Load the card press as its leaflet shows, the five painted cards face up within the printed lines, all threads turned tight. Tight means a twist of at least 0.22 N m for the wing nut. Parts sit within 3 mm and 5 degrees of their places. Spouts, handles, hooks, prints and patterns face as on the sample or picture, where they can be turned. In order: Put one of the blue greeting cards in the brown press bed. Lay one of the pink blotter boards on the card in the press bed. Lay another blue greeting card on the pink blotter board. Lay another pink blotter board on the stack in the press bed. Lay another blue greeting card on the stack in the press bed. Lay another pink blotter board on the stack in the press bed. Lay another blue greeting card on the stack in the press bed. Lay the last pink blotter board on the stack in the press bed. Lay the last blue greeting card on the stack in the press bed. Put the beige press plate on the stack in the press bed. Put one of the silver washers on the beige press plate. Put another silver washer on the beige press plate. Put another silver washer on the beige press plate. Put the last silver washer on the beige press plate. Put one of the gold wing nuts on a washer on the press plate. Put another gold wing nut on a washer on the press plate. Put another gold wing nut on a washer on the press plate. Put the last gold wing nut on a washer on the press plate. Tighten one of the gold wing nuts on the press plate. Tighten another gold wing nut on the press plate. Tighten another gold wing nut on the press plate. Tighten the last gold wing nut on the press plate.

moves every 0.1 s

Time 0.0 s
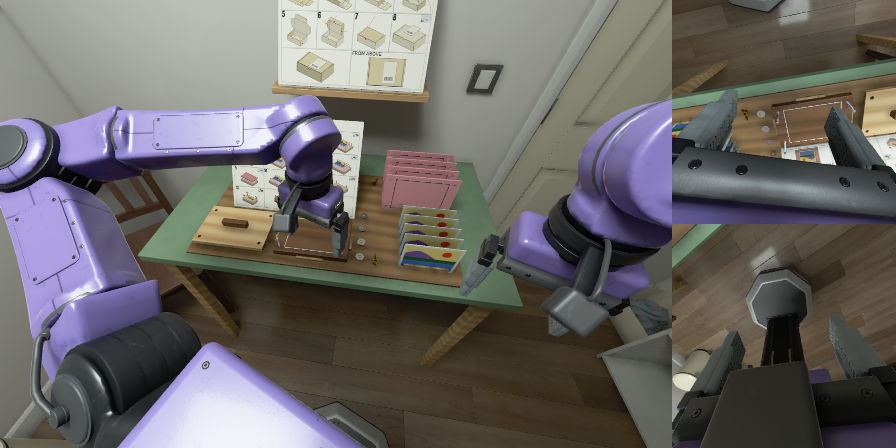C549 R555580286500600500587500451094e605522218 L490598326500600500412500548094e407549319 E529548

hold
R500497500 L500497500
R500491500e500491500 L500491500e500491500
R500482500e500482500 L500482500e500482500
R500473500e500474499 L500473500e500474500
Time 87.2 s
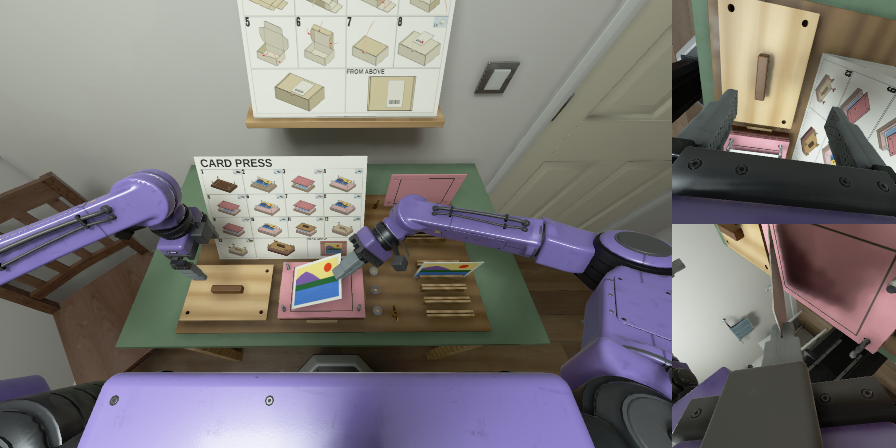C558 R500644306426552457557582500000e610591289 L425635315500600500500500600094e368572254 E500557

R500504501
R500505500
R500505500
R500504500
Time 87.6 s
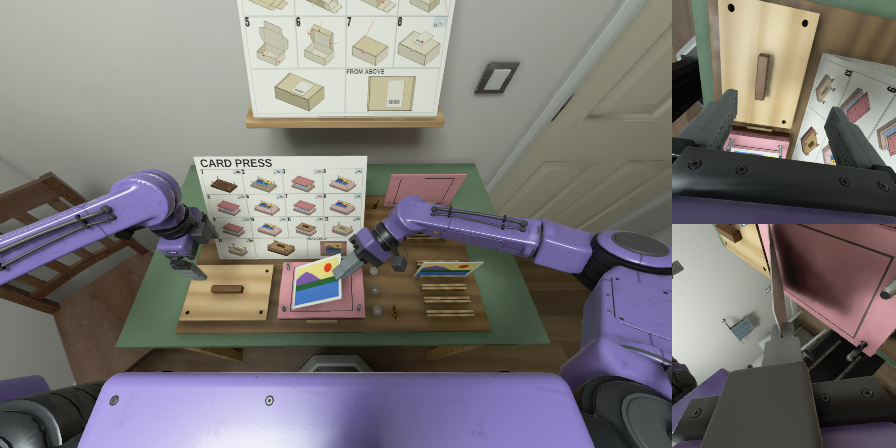C558 R500645307426552457557582500000e610591290 L425635315500600500500500600094e368572254 E500557

hold
R500501500500500500514
hold
hold
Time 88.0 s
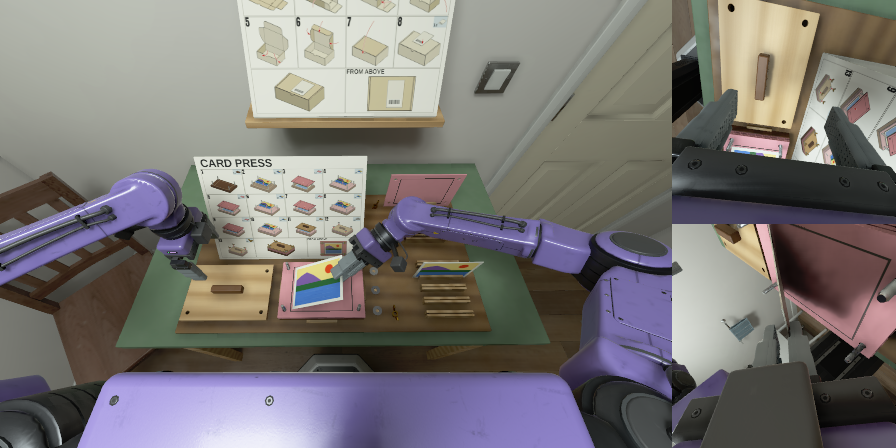C558 R500646307426552457557582500014e610592290 L425635315500600500500500600094e368572254 E500557

hold
R500501500
R505507500
R510515500
R514523500
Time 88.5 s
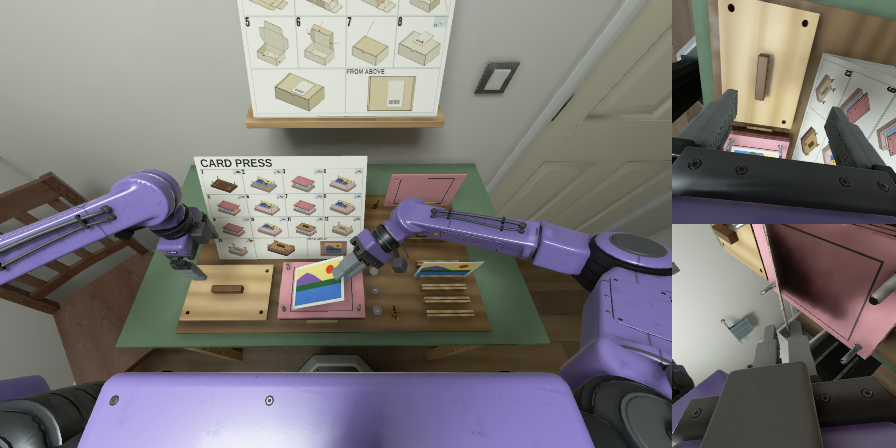C558 R501648307426552457557582500014e610592289 L425635315500600500500500600094e368572254 E500557

R515527500
R513529500e501513493
R513528500e501513493
R518521500e505508491
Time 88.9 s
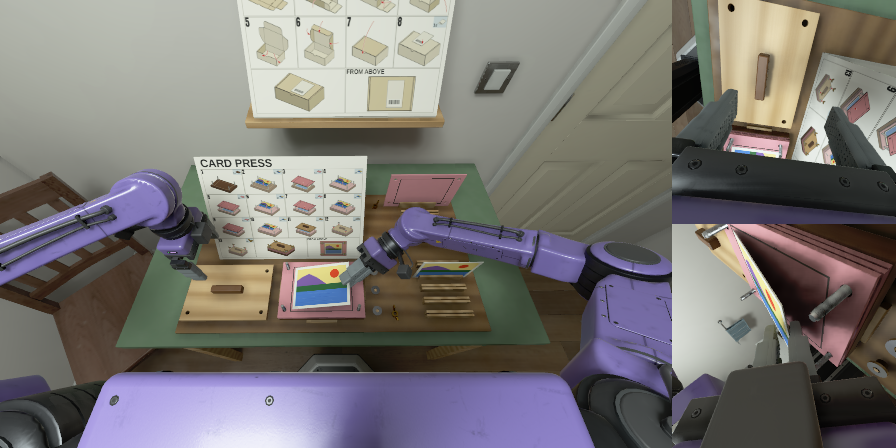C558 R506657307426552457557582500014e611596287 L425635315500600500500500600094e368572254 E500557

R526512500e511501488
R532497500e517492485
R535484502501499499510e519487484
R539476515506492499500
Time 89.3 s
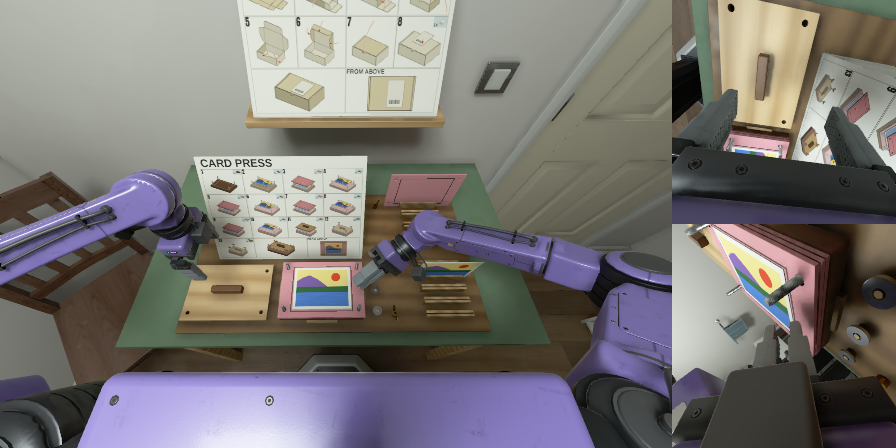C558 R515658307426552457558582500014e615595282 L425635315500600500500500600094e368572254 E500557

R543474528513484498500
R546475539518478497500
R547476544520476496500
R548476545521475495500
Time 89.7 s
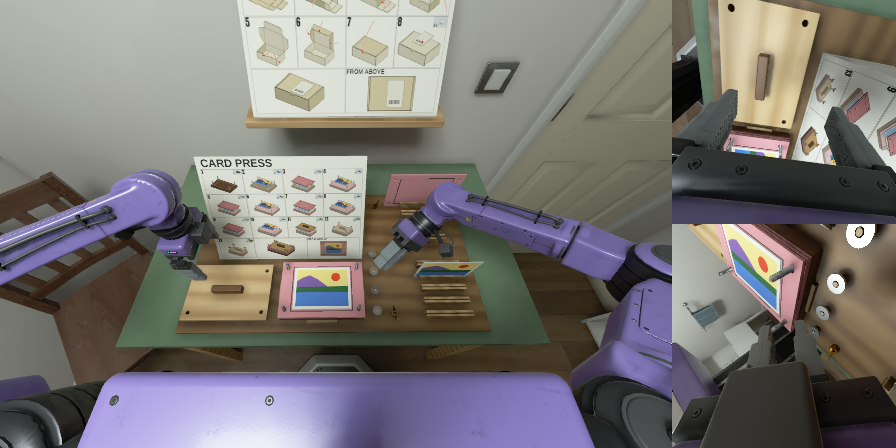C558 R530650317437562453557578526024e617588283 L425635315500600500500500600094e368572254 E500557

R549476545522475494500
R549477546522474493500e492482513
R549478547523474492500e491485513
R548479549523474491500e491488511
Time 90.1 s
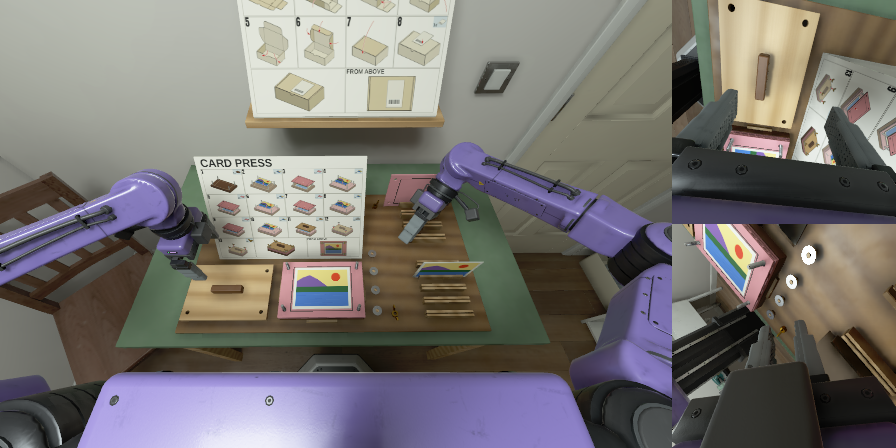C558 R546642332455577455549564559024e615582288 L425635315500600500500500600094e368572254 E500557

R548480550523475491500e491487511
R546482552523475490500
R545483554523476490500
R543485557523476489500
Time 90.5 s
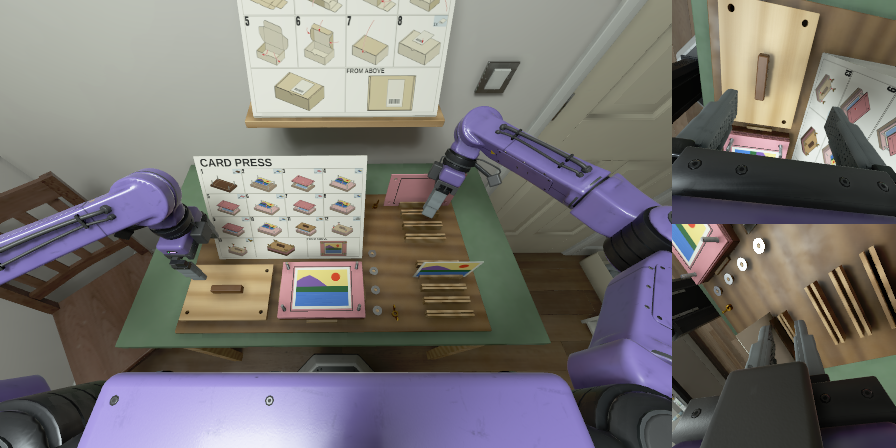C558 R562636349474591467534540585024e611577292 L425635315500600500500500600094e368572254 E500557

R541486560523476489500
R538488562523476489500e482498515
R535492562522477489500e481501514
R528500554519481490500e482505513
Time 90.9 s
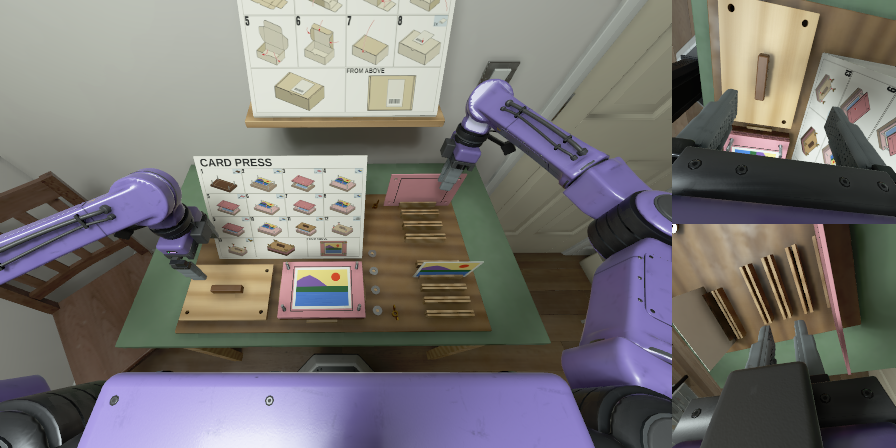C558 R575632369491599487512514598024e606576296 L425635315500600500500500600094e368572254 E500557

R521509543515485492500e484509511
R513520528510491494500
R507526515
R502525507
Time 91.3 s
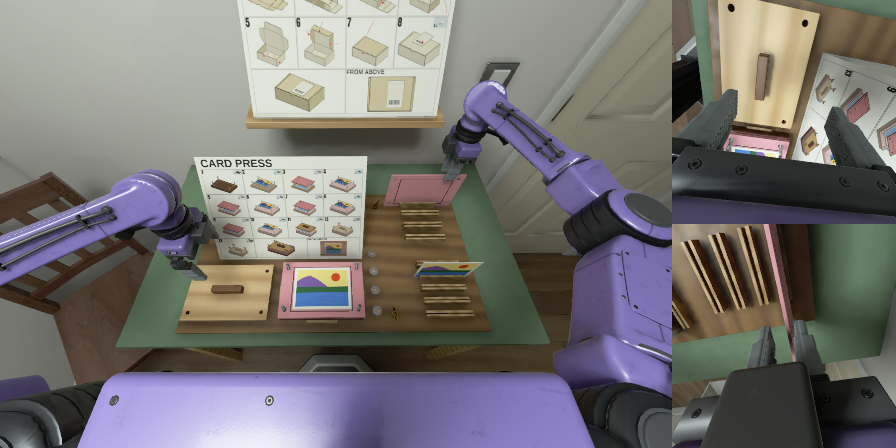C558 R581637380500600499500501600024e601579299 L425636315500600500500500600094e368572254 E500557

R500520502
hold
hold
hold
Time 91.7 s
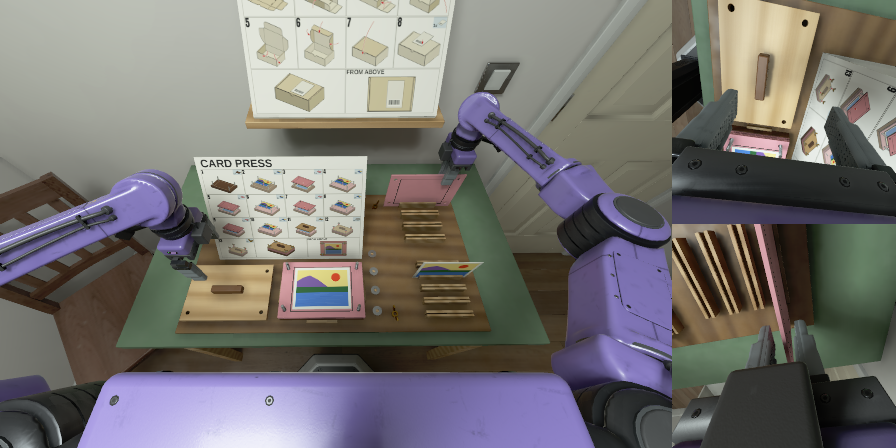C558 R581642381500600500499500600024e601581299 L425636315500600500500500600094e368572254 E500557

R500501500
hold
hold
R500500500500500500476
hold
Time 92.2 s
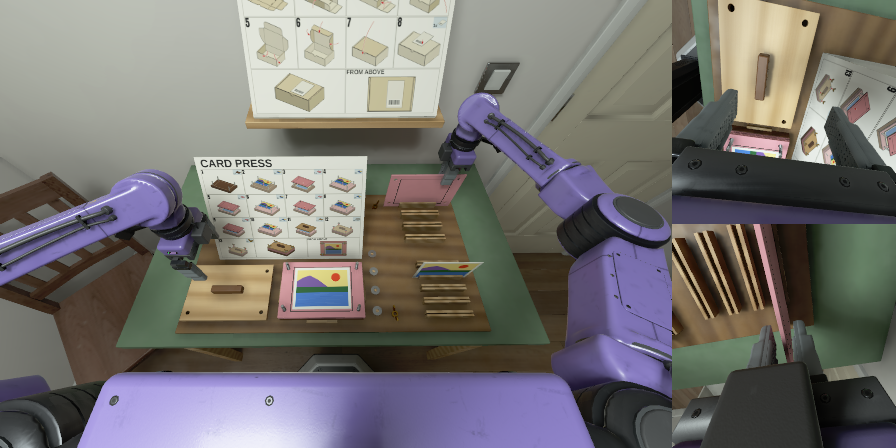C558 R581643381500600500500500600007e600581299 L425636315500600500500500600094e368572254 E500557

hold
hold
R500497500
R500492500
R500482499
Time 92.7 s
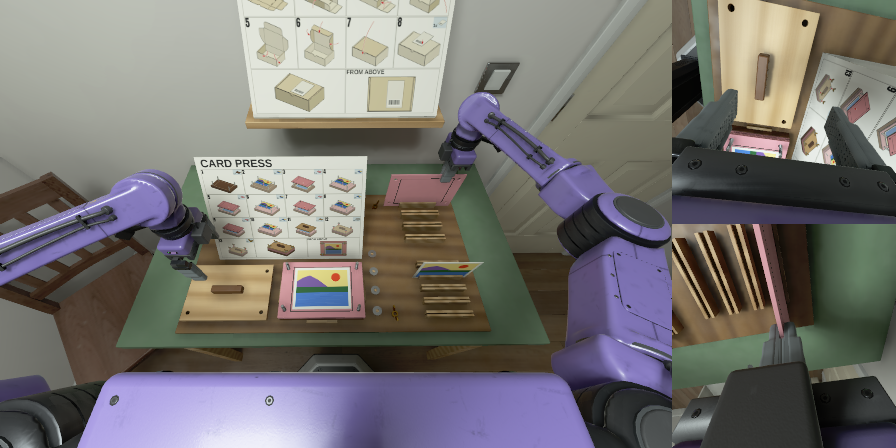C558 R581642381500600500499500600003e601581299 L425636315500600500500500600094e368572254 E500557

R500471499500500501500
R499463494500500505500
R497461486499500512500e519492486
R494464476499501522500e530498477
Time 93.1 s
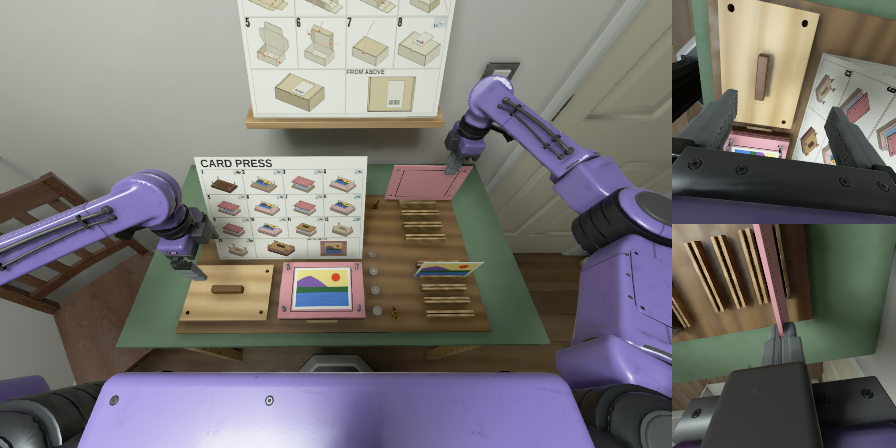C558 R580631379496600500500500600003e604577298 L425636315500600500500500600094e368572254 E500557

R490468465499502531500
R488471457499504538500
R484472452499506541500
R481475450498508541500
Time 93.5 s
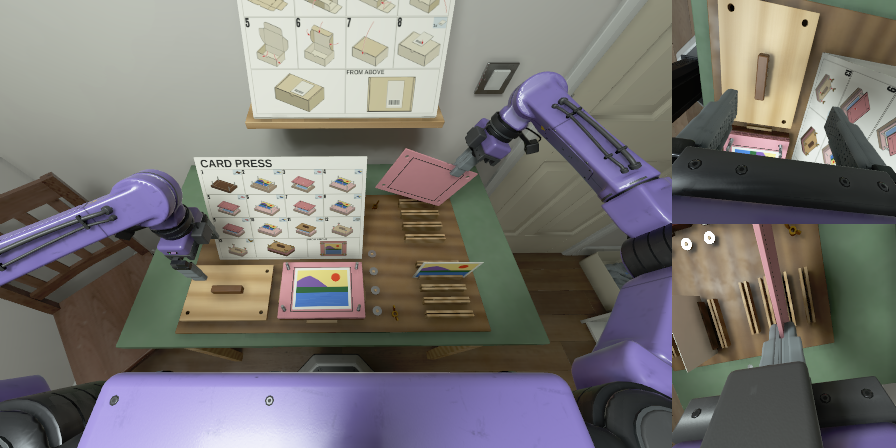C558 R576622367459591501503500600003e618578285 L425636315500600500500500600094e368572254 E500557

R478477450498510541500
R476481451497511540500
R475484452497513540500
R473488452496514539500
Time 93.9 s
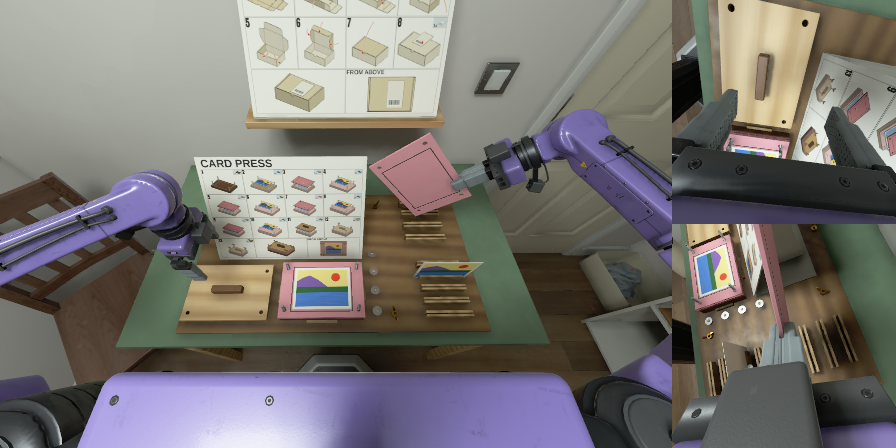C558 R569615350423564507514507599003e629579265 L425636315500600500500500600094e368572254 E500557

R471491453496515538500
R469496454495516537500
R467500457494516536500
R466505460493517534500
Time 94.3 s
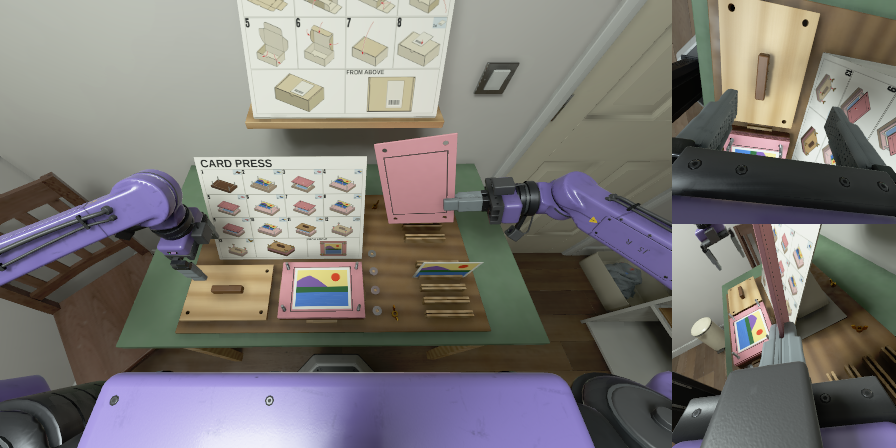C558 R558613335406527519525520595003e634576247 L425636315500600500500500600094e368572255 E500557

R465509463492517532500
R465514465491518530500
R463517467490518528500
R461520469489518527500
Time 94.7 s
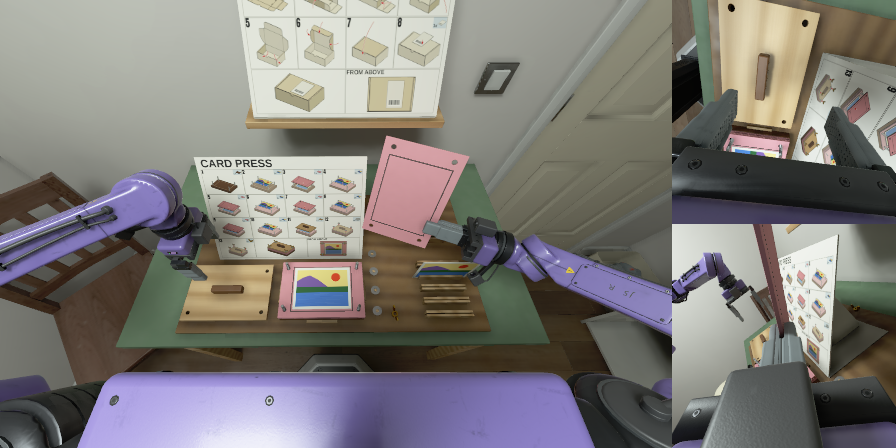C558 R546617323407495537533539586003e634575242 L425636315500600500500500600094e368572254 E500557

R459523471488518526500
R457525473487518525500
R455528475486519523500e487554525
R452530477485520522500
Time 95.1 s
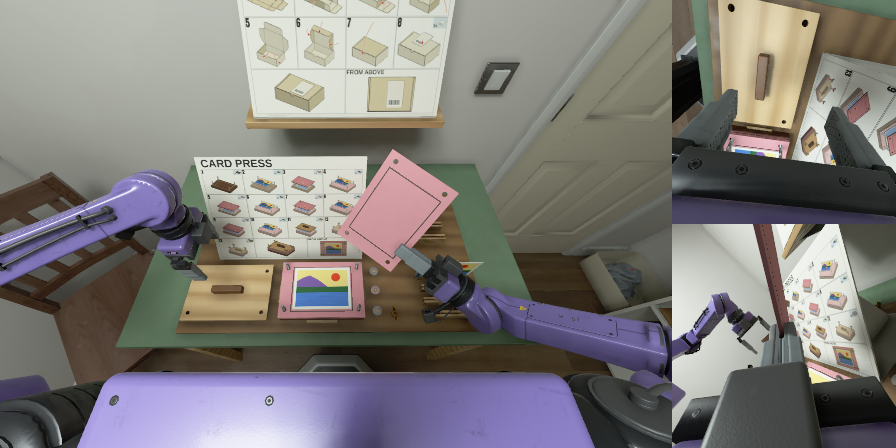C558 R532624314422476557534561572003e632586249 L425636315500600500500500600094e368572254 E500557

R450531478484521522500
R449531479483521521500
R448530480481521520500
R447529480480521519500
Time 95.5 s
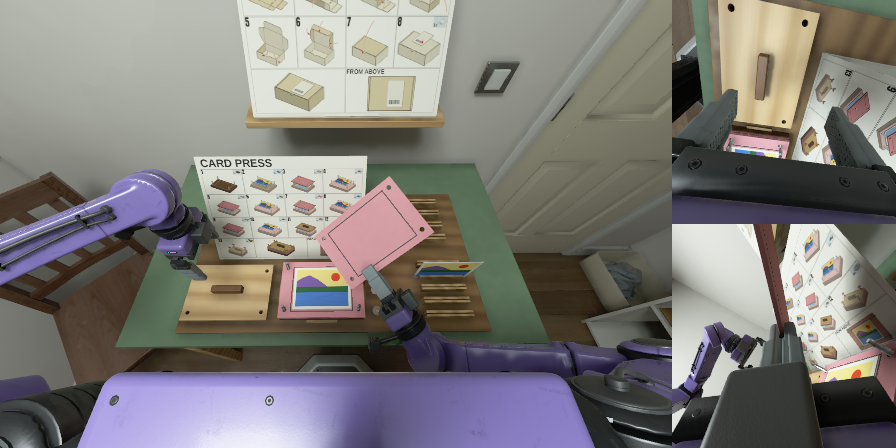C558 R515634307445472579530581551003e620613254 L425635315500600500500500600094e368572254 E500557

R447528480480521519500
R446526480479521519500
R446524480479521519500
R446521480479521519500
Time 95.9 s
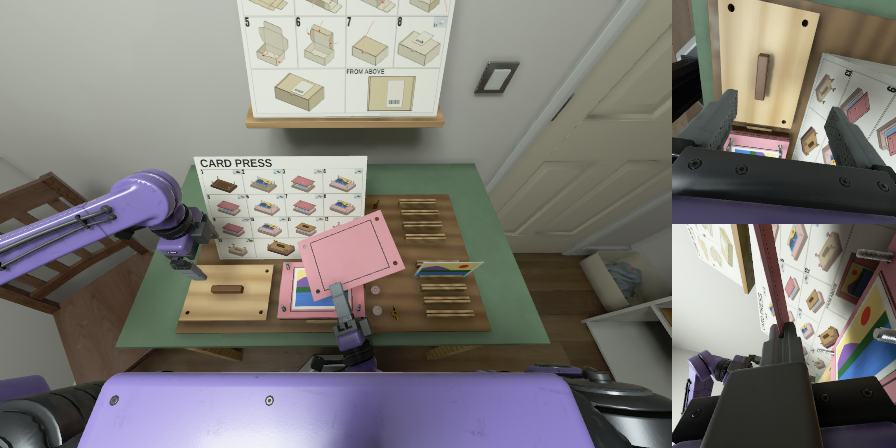C558 R497644300472483594520595523003e595637246 L425635315500600500500500600094e368572254 E500557

R447519480479521518500
R453518482481518516500
R463518486485514512500
R477516491490509508500
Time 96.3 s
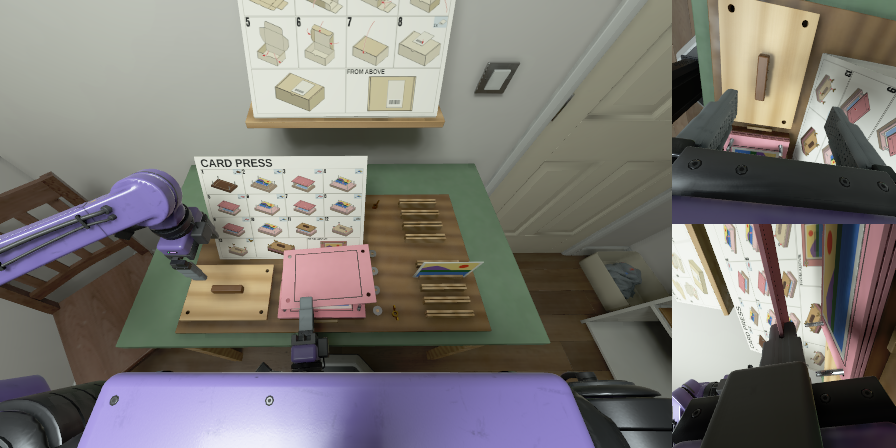C558 R482650294495501600504600499003e568645232 L426635315500600500500500600094e368572255 E500557

R489513495
R496509499
hold
hold
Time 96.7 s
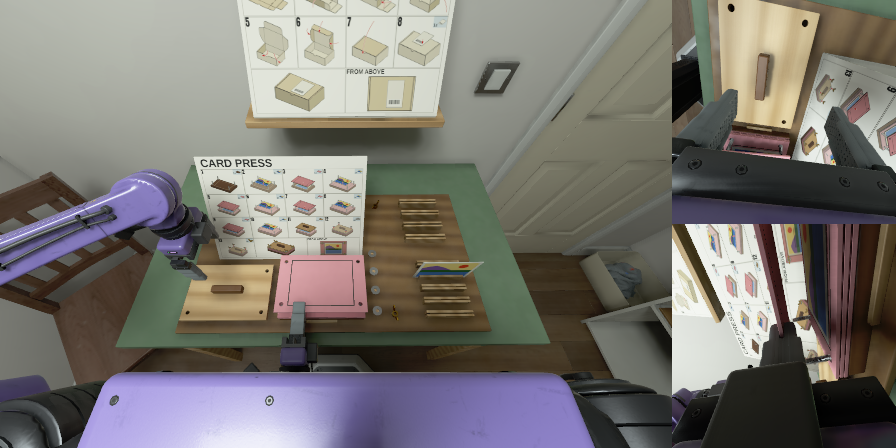C558 R479654293499506600500600494003e562645229 L425635315500600500500500600094e368572254 E500557

R500500500
hold
hold
hold
R500501500
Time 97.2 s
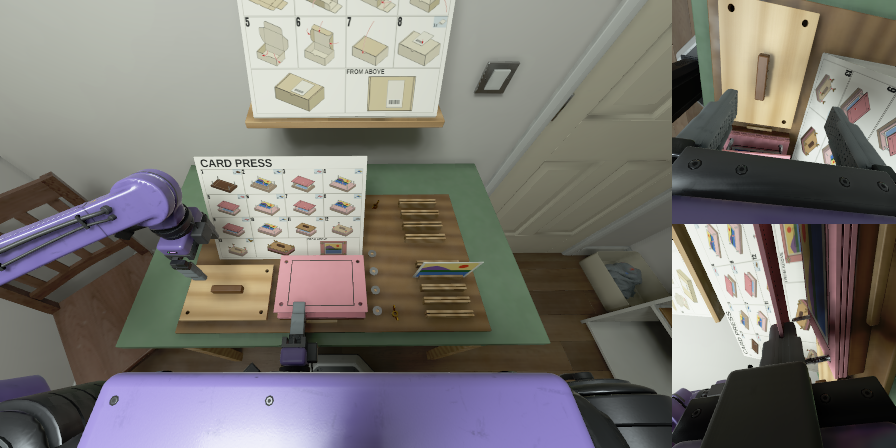C558 R479654293499506600500600494003e562645229 L425635315500600500500500600094e368572254 E500557

R500503500
R500505500
R500506500
R500507500
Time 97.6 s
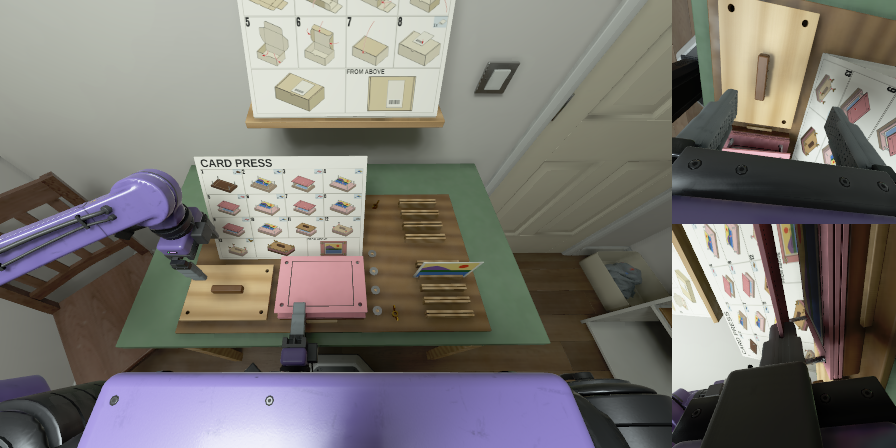C558 R479656293499506600500600494003e562645229 L425635315500600500500500600094e368572254 E500557

R500507500499500500500
R500508500498500500500
R500508500497500500500
R500508500497500500500
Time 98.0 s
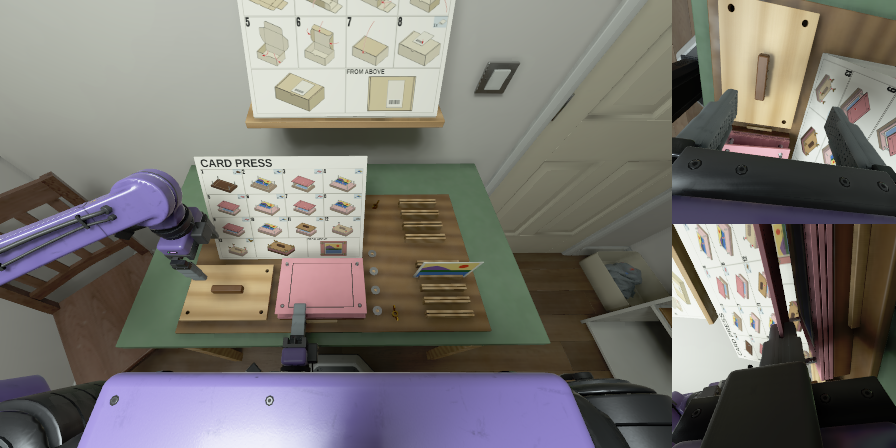C558 R478658293499508600500600492003e562645229 L425635315500600500500500600094e368572254 E500557

R500507500496500500500
R501506500496500500500
R501504500
hold
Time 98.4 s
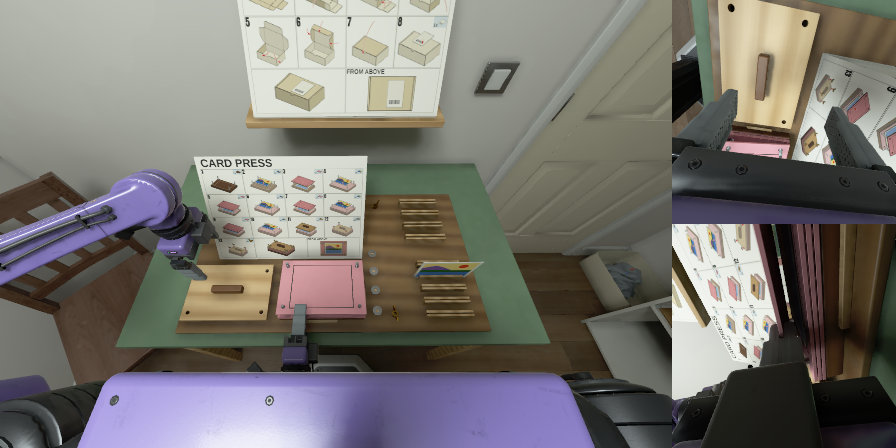C558 R479660293499512599500599488003e562645228 L425635315500600500500500600094e368572254 E500557

R500501500
hold
hold
R500500500500500500510
hold
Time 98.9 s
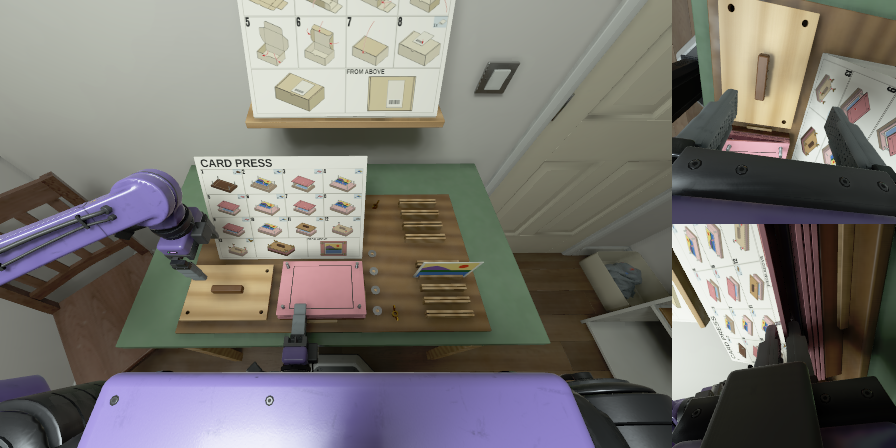C558 R479660293499512599500599488013e562645228 L425635315500600500500500600094e368572254 E500557

hold
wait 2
R500499497
R500499492
R501498484
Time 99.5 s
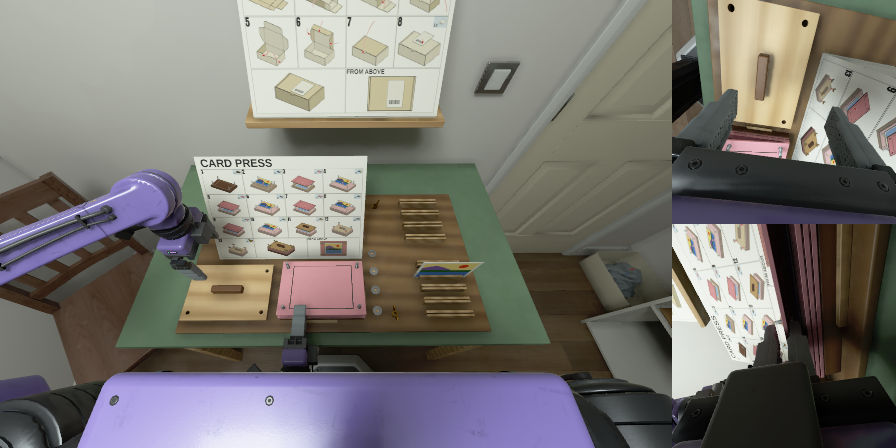C558 R478660292499512599500599488013e562644228 L425635315500600500500500600094e368572254 E500557

R502497478501499500511
R508491482504497499500
R515484491507493497500
R526475509512489495500
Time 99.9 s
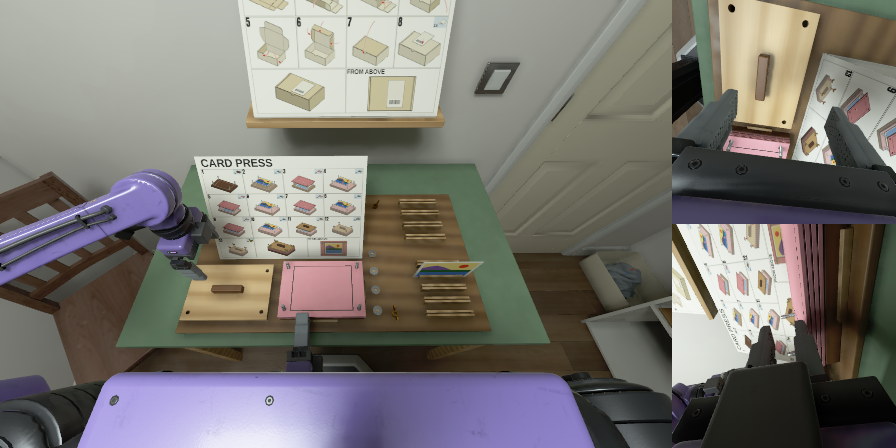C558 R482657287494507600502600493024e566644226 L426635315500600500500500600094e368572255 E500557

R534468523517484493500
R542465531520482492500
R546465531522480490500
R549468527522479489500
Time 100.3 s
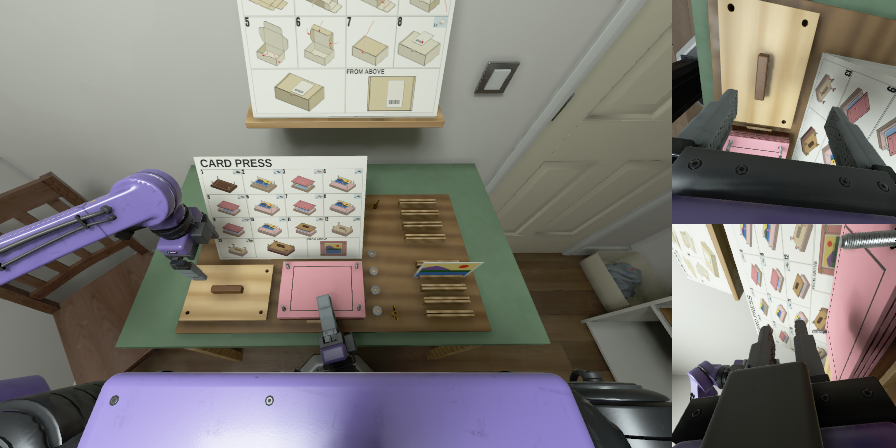C558 R495646296473487596511598516024e589640240 L425635315500600500500500600094e368572254 E500557

R551472521522478487500
R554478514521478485500
R557483508520478483500
R560490501518479481500
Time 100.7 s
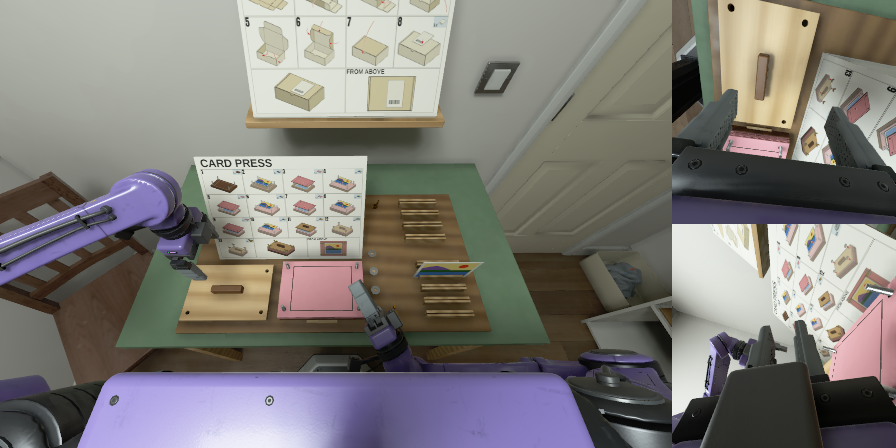C558 R513639301447473580519589542024e615620252 L425635315500600500500500600094e368572254 E500557

R562496496517479480500
R563502492516480480500
R564505490515481480500
R565508490514482479500
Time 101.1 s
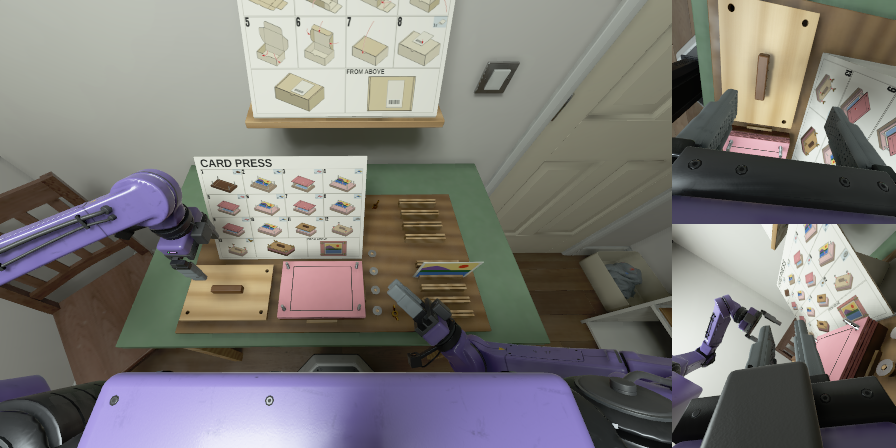C558 R534639298424476561526574562024e630594249 L425635315500600500500500600094e368572254 E500557

R566510492514482479500
R567511494514482479500
R569512497514483479500
R570511501514483478500
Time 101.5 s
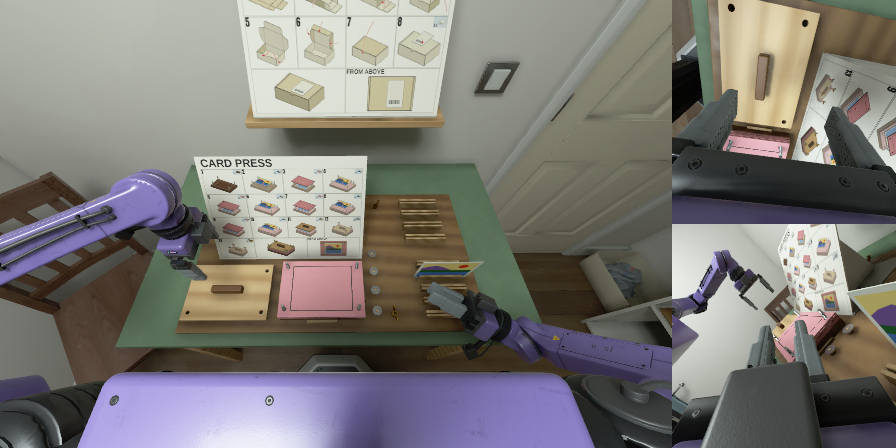C558 R556642296410488541528555578024e634578241 L425635315500600500500500600094e368572254 E500557

R571511506515483478500
R572510511516483478500
R571510515516483478500
R569510520516483478500
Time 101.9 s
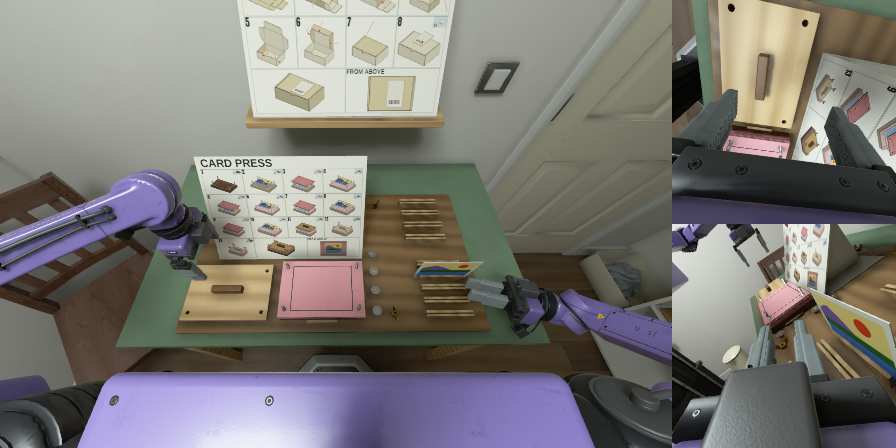C558 R580645300403506523523533591024e634574238 L425635315500600500500500600094e368572254 E500557

R566510525517483477500
R562511531517482477500
R556512534517482477500
R539515533515484479500
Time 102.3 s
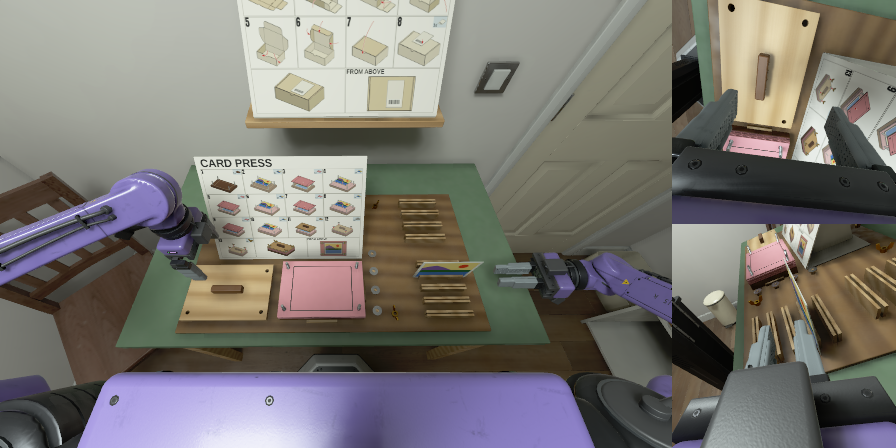C558 R600649309405529507510510599024e634577244 L425635315500600500500500600094e368572254 E500557

R520518530512486482500
R495521521508490487500
R475522512e496512509
R464521505
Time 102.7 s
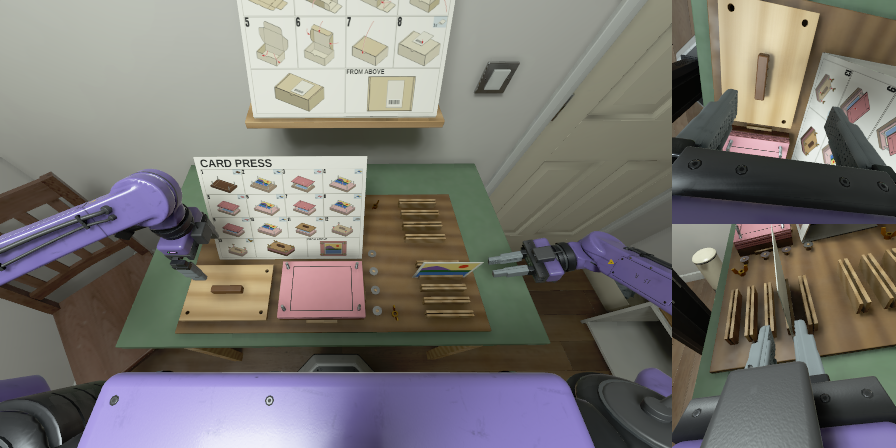C558 R598655316409542499500501600024e633582251 L425636315500600500500500600094e368572254 E500557

R463519501501499499500
R471514500
R479509500
R489505500
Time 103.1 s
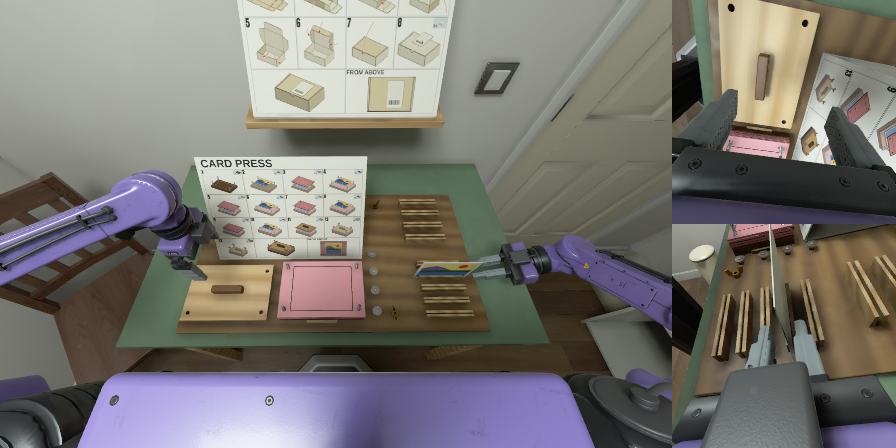C558 R589660316409542499499500600024e632585251 L425636315500600500500500600094e368572254 E500557

R494502500
hold
hold
hold
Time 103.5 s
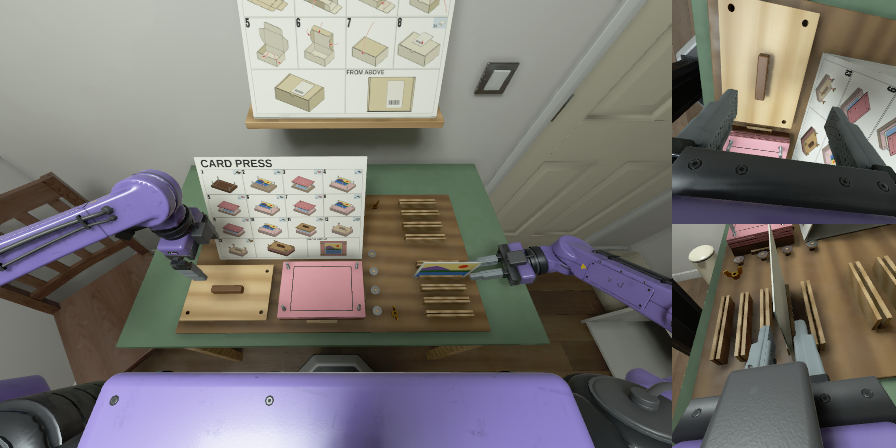C558 R588661316409542499499500600024e632585252 L425636315500600500500500600094e368572254 E500557

R500500500500500500476
hold
hold
hold
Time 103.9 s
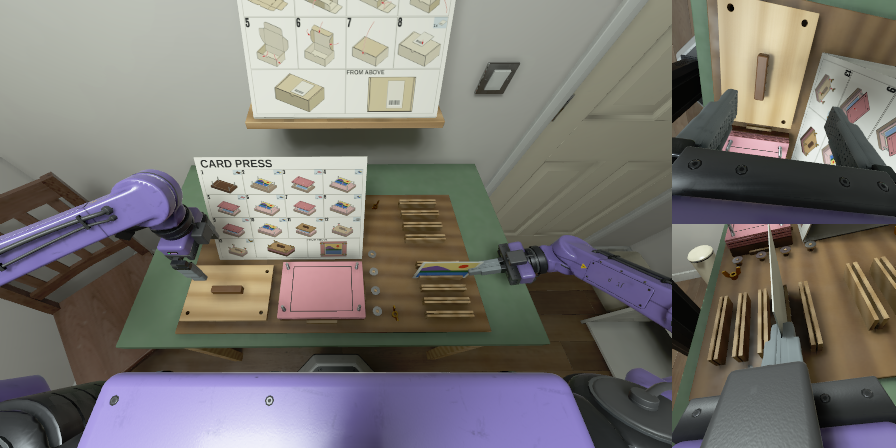C558 R588660316409542500499499600000e632585251 L425636314500600500500500600094e368572254 E500557

L500500499500500500460
R500496498 L500501498500500500460
R500490498 L500503498500500500460
R499478497499500500500 L501506496500500500489
